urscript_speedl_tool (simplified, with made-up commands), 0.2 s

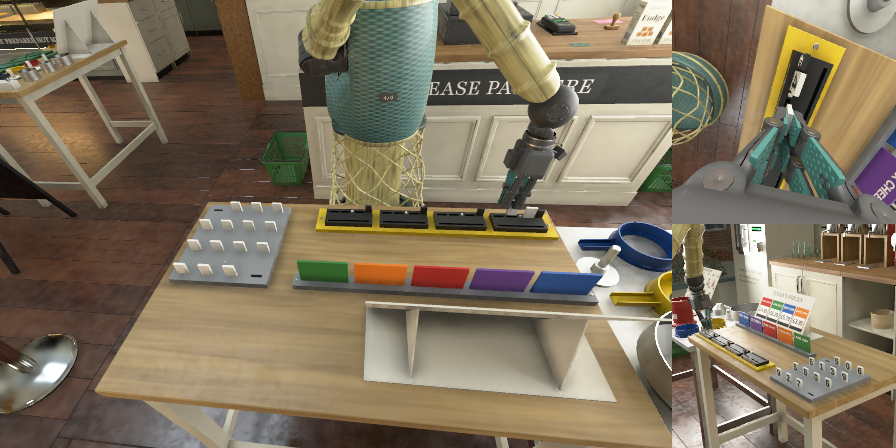R 411 533 615, -8 99 -11, -10 -12 -99, 5. Base. Camera 1408, -4 69 72, 100 6 0

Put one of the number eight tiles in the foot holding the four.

speedl(in_tool([0.006, 0.000, 0.019, 0.00, 0.00, 0.02]), a=5)
rq_move(255)
set_base([0.000, 0.000, 0.00])
